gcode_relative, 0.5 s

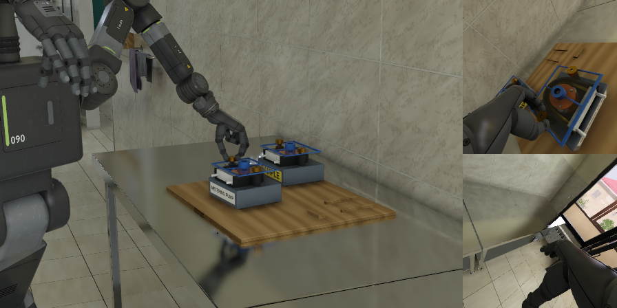R 461 -198 452, 0 0 -100, 100 0 0, 96, tips 15 -12 123, 21 106 124, 4 106 125, -13 107 122, -28 104 102. L 127 614 121, 0 0 -100, -73 -69 0, 16, tips 18 -32 124, 23 -64 125, 6 -64 125, -9 -40 59, -21 -40 53. Camera 1436 -937 616, -63 74 -23, 77 64 -2

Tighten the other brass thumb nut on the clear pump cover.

T1 G91 G1 X-0.8 Y0.7 Z0.4
T2 G91 G1 X-0.3 Y1.3 Z0.0 A0.0 B-0.3 C-29.3 S1.3
T2 M100 (thumb) -3.4 0.2 -0.7
T2 M100 (ring) -1.0 -0.8 -0.3
T2 M100 (little) -0.4 -1.2 -1.7
